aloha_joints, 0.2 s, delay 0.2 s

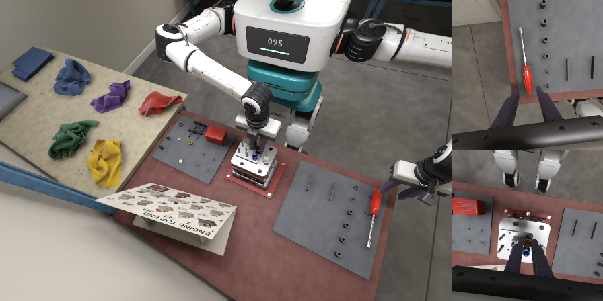R joints 109 3 -103 90 -70 78 83, 401 53 200, 0 0 -100, 0 100 0, 20. L joints 76 94 -84 107 89 -83 -165, 342 507 122, 0 0 -100, 5 -100 0, 44. Torso joints 379. Base. Camera 724 209 866, -35 -34 -88, -47 87 -15
[1.334, 1.648, -1.458, 1.864, 1.553, -1.445, -2.872, 0.34, 1.905, 0.049, -1.804, 1.566, -1.227, 1.369, 1.442, 0.16, 0.379, 0.000, 0.000, 0.000]

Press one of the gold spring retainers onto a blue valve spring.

[1.334, 1.649, -1.459, 1.864, 1.553, -1.445, -2.872, 0.34, 1.905, 0.049, -1.804, 1.566, -1.227, 1.369, 1.442, 0.27, 0.379, 0.000, 0.000, 0.000]
